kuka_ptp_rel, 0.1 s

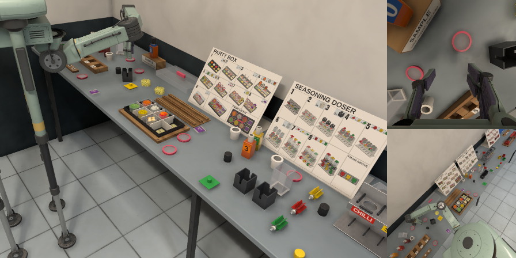R joints 10 106 -94 88 -73 87 115, 686 313 96, -1 -1 -100, -62 -79 1, 70. Torso joints 614. Base. Camera 63 -1466 819, 44 71 -55, 87 -49 7

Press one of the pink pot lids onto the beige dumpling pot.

PTP_REL {A1 -4.29, A2 -0.66, A3 -0.84, A4 -5.56, A5 -0.29, A6 0.62, A7 -1.26}
